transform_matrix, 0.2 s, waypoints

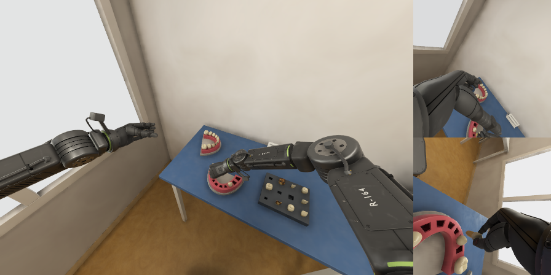R 558 -8 119, 54 20 -82, -47 88 -10, 2, tips 14 29 105, 13 50 105, 5 37 56, -9 35 50, -18 34 45. L 506 208 430, 37 -89 -26, -85 -44 29, 81, tips 13 10 103, 18 -89 104, 3 -89 105, -11 -90 102, -24 -88 86. Base. Camera 138 6 738, 74 4 -67, 6 -100 0
right matrix: -0.702 -0.469 0.536 0.558 -0.438 0.878 0.195 -0.008 -0.562 -0.098 -0.821 0.119; gripper: 0.002; thumb: 0.014 0.029 0.105; index: 0.013 0.050 0.105; middle: 0.005 0.037 0.056; ring: -0.009 0.035 0.050; little: -0.018 0.034 0.045
left matrix: 0.372 -0.850 0.373 0.506 -0.111 -0.440 -0.891 0.208 0.922 0.290 -0.258 0.430; gripper: 0.081; thumb: 0.013 0.010 0.103; index: 0.018 -0.089 0.104; middle: 0.003 -0.089 0.105; ring: -0.011 -0.090 0.102; little: -0.024 -0.088 0.086
base: 0.000 0.000 0.000

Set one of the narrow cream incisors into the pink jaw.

right matrix: -0.632 -0.501 0.591 0.557 -0.547 0.829 0.117 -0.007 -0.548 -0.250 -0.798 0.120; gripper: 0.000; thumb: 0.014 0.034 0.104; index: 0.014 0.045 0.104; little: -0.017 0.034 0.045
left matrix: 0.372 -0.850 0.373 0.505 -0.111 -0.440 -0.891 0.208 0.921 0.290 -0.258 0.430
